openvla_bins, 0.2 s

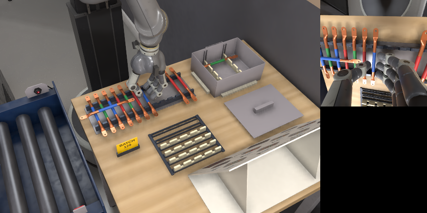R -53 -56 1140, -10 70 71, 89 -26 38, 13, tips 0 -19 176, 30 17 178, 0 17 178, -30 17 178. Base. Camera 1714, -1 -66 -75

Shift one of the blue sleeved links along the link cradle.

128 132 133 128 128 128 22 128 128 128 128 128 128 128 128 128 128 128 128 128 128 128
